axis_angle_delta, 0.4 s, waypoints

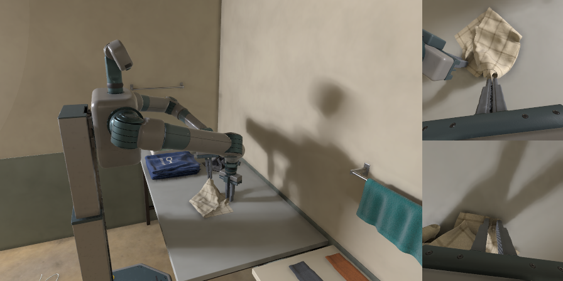R 620 29 14, 0 0 -100, 45 -89 0, 19. L 545 156 103, 0 -28 -96, -90 42 -12, 2. Base. Camera 12 -1212 900, 34 87 -36, 93 -36 2

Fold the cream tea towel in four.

right position: 0.0 0.0 -0.2; rotation: -0.53 -0.55 -0.64 0.3; gripper: 0.8
left position: 0.0 -0.1 0.0; rotation: -0.03 0.21 -0.98 0.1; gripper: 0.0
base: 0.0 0.0 0.0
